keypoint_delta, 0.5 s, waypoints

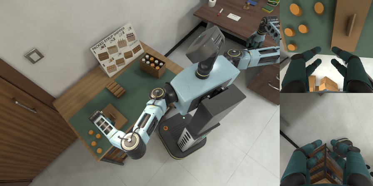R 740 979 866, 0 100 0, 16 0 -99, 20, tips 19 -18 131, 19 18 131, -19 18 131, -19 -18 131. L -337 1020 285, 1 100 1, 64 -2 77, 25, tips 19 20 131, 19 -21 131, -19 -21 131, -19 21 131. Base. Camera 1148, -11 88 47, 99 12 0

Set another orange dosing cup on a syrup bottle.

R499500500500500504502499495i500500500m500500500r500500500 L420559358502501502496500495i500500499m500500500r500500500 B500500500
